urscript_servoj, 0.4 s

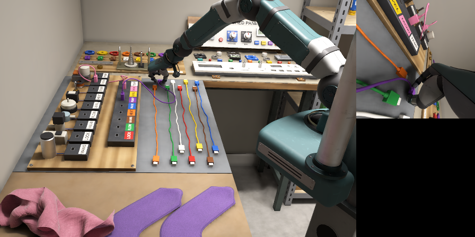R joints -11 56 76 2 -42, 783 124 17, 33 -35 -88, 73 68 0, 11, tips 14 29 124, 15 65 125, 7 45 64. Torso joints 626. Base. Camera -401 803 608, 72 -48 -49, -52 -85 6
servoj([-0.1849, 0.9839, 1.3204, 0.0423, -0.7403])
rq_move(225)
set_thumb([0.014, 0.029, 0.124])
set_index([0.015, 0.065, 0.125])
set_middle([0.007, 0.045, 0.064])
set_torso([0.626])
set_base([0.000, 0.000, 0.0000])

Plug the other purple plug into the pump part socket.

servoj([-0.1854, 0.9564, 1.3248, 0.0653, -0.7400])
rq_move(216)
set_thumb([0.015, 0.026, 0.124])
set_index([0.015, 0.067, 0.125])
set_middle([0.007, 0.045, 0.070])
set_base([0.000, 0.000, -0.0001])
